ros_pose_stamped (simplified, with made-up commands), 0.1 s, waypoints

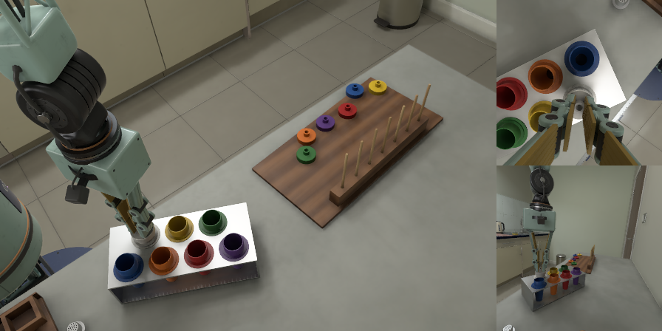R 285 -396 935, 0 0 -100, -34 94 0, 13. Base. Camera 174 -884 1633, 39 48 -79, 70 -71 -9
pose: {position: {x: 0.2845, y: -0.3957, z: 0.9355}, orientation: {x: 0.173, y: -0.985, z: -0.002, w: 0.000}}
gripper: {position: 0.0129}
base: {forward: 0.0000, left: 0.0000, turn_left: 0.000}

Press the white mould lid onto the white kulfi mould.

pose: {position: {x: 0.2844, y: -0.3957, z: 0.9340}, orientation: {x: 0.174, y: -0.985, z: 0.000, w: -0.001}}
gripper: {position: 0.0092}
base: {forward: -0.0002, left: 0.0001, turn_left: 0.000}
